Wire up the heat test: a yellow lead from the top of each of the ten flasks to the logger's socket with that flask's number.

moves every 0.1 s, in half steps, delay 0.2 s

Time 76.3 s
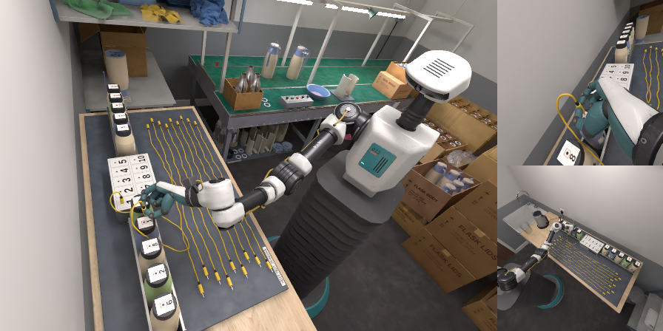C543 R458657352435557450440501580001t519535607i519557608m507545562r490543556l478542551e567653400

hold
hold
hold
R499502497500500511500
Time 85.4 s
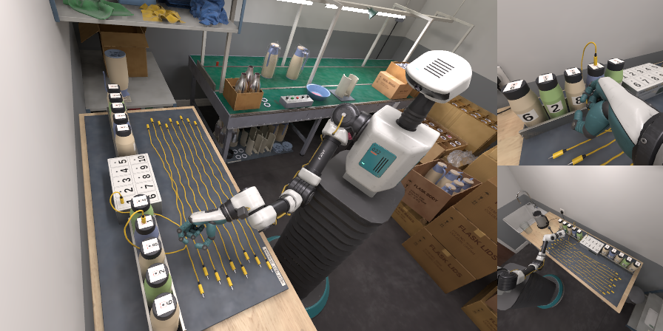C543 R495680339475573437403483518009t518530606i518564608m507544574r490540566l479539560e591679409

R559546462521448489500
R554550462521450490500
R538552465519454490500
R520556473516462491500
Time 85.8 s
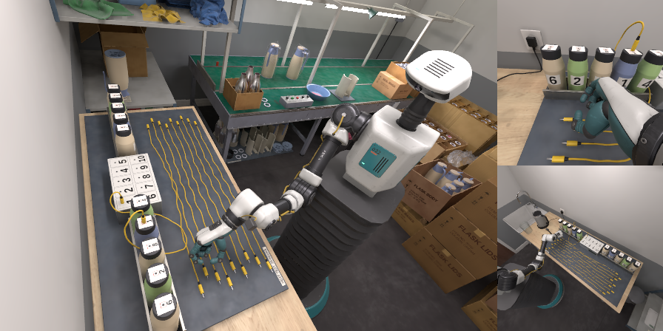C543 R508690332504583445402491481009t518530606i518564608m507544574r490540566l479539560e592679408

R502550482510474495500
R493542489505486498500
R491524495
hold
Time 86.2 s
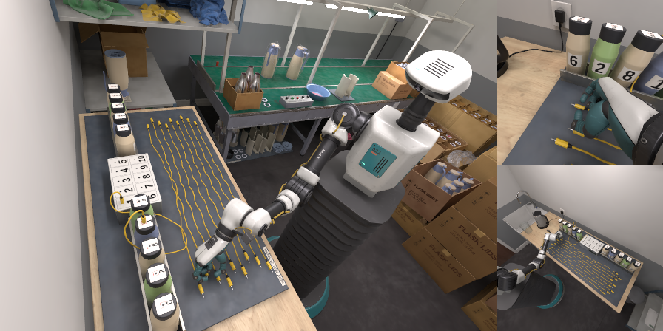C543 R511702327520587456410499457009t518530606i518564608m507544574r490540566l479539560e587676407

hold
hold
hold
R501500498
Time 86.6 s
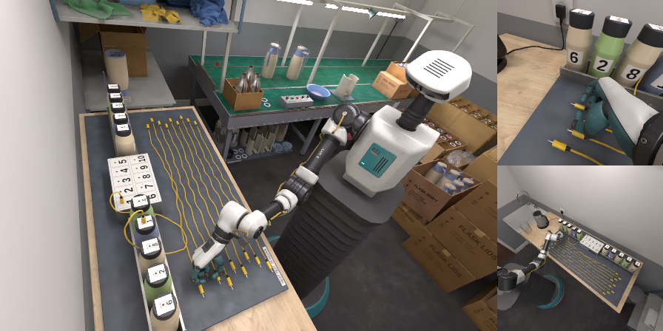C543 R510704326521588456410500456009t518530606i518564608m507544574r490540566l479539560e585675407

R493510495
R482524491
R476536489
R478544490
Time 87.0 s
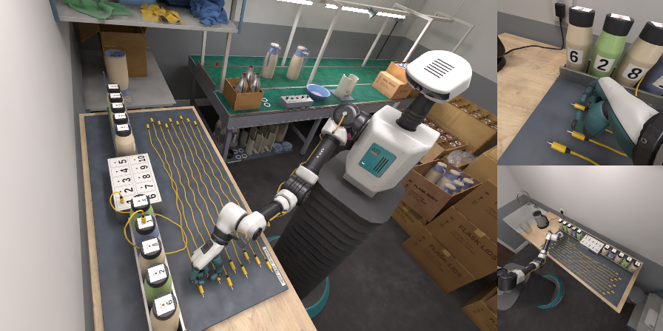C543 R509706326521587456410500456009t518530606i518564608m507544574r490540566l479539560e585675407

R489538494
R498528499
R504518501
R506516502
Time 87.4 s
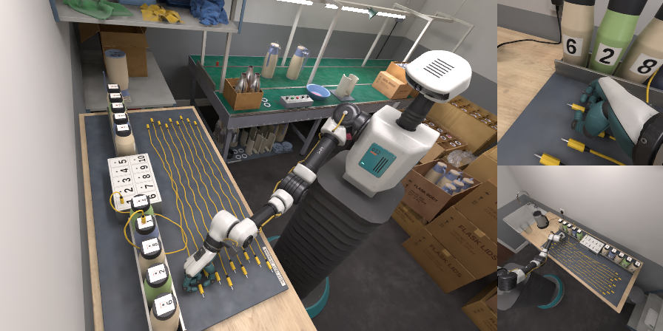C543 R505715324521587456410500456009t518530606i518564608m507544574r490540566l479539560e581671405

R505518504
R507522505
R507524505
Rt498499502
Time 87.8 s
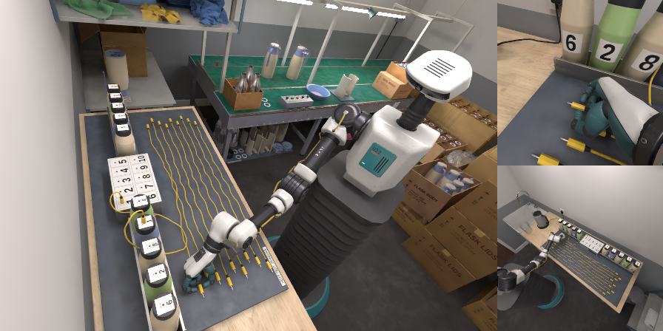C543 R505716324520587455410499457009t519530605i518564607m507544574r490540566l479539560e580671405

Ri499500501
hold
Rt497498503
Ri499501502
Rt498504501i500496501
hold
Rt499504501
Ri500496501
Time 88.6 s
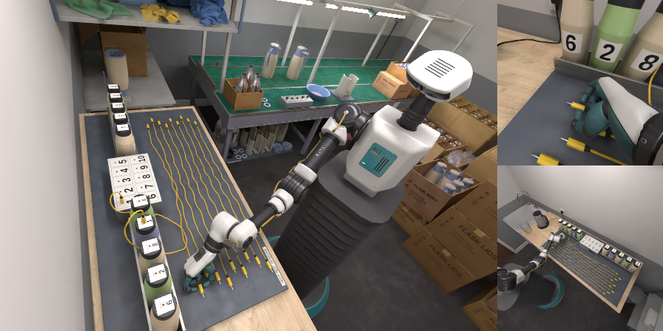C543 R505716324520587455410498457008t519531606i518563607m507544574r490540566l479539560e580671405

Rt498502501i500496501
Rt498498501
Ri500501501
Rt499503499i501497499m500500499r500500499l500501499
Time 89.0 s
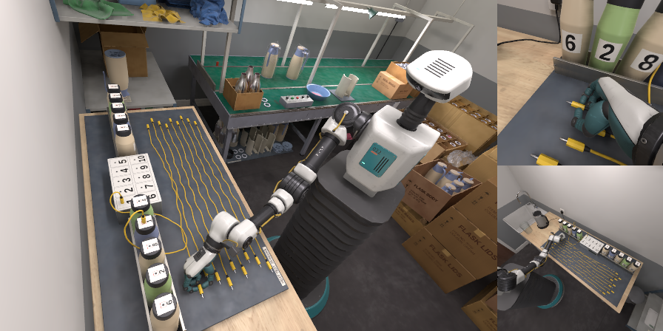C543 R505716324520587455410498457002t520534606i518559607m507544574r490540566l479539560e580671405

Rt499509496i501492496m500500497r500500497l500500497
Rt499513495i502489495l501500497
Rm500500497r500500497l501500497
Rm500500497r500500497l501501497
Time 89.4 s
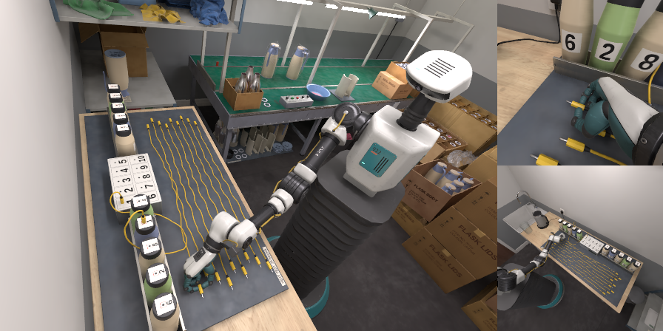C543 R505717324520587455410498457000t520535604i519557605m507544572r490540565l479539559e580671405

Rt499511495i501489495m500500497
Rm500500497r500500497l500500498
R508516501m500500497r500500497l500500498
R506506500
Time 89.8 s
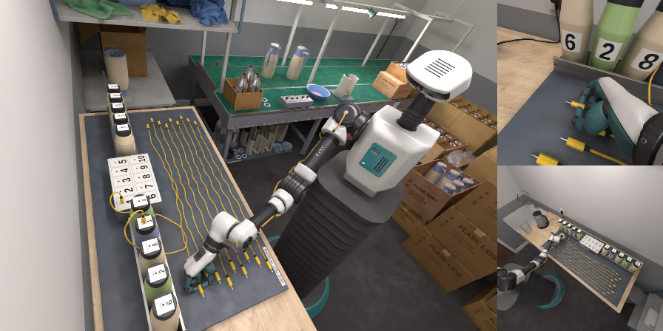C543 R505717324520587455410498457000t520536605i520557606m507544569r491540561l479540555e580671405

R506498500m500500497r499501497l500501498
R506488500
R508472501
R510450502m500501498r500501499l500501499
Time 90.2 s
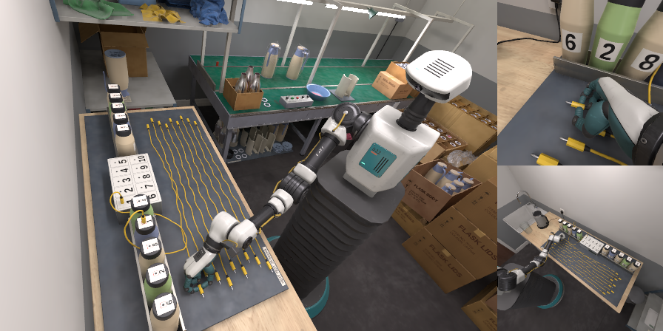C543 R505716324520587456410499457000t519536605i520557607m507544566r491540558l479540553e581671405

R514440503503494510500t500507497i500493497
R519440505506484524500t500505498i500494498r500501499
R520446509511476534500t500506497i500493497r500502499
R514452514515470542500t501506497i501494497
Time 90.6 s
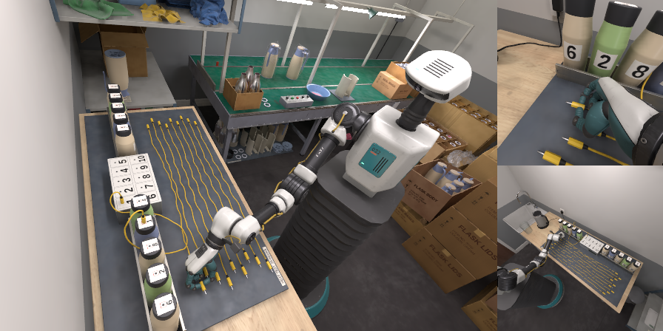C543 R506709325519588457411498455000t518536605i520557607m507545563r490542556l478541551e582673406

R508456518516468544500
R503460522514470543500
R495462526514470543500
R490464528514470543500
